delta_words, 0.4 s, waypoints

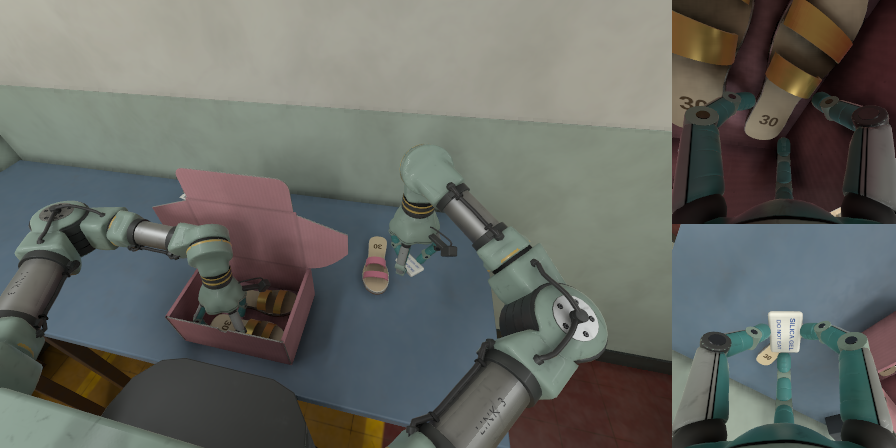R 134 551 430, 0 100 0, -100 0 -1, 38, tips 0 -26 146, 25 15 146, -22 13 146. L -273 686 349, -5 98 -20, 68 -11 -72, 73, tips 0 44 147, 38 -23 147, -38 -23 147. Base. Camera 721, -3 71 70, 100 4 0

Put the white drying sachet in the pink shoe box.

R left 104 up 13 near 79 cw 13 close 15t501509497i489490495m504499499 L up 103 away 10 tipnear 1 ccw 1 close 1t500500500i500501500m500500500 B500500500
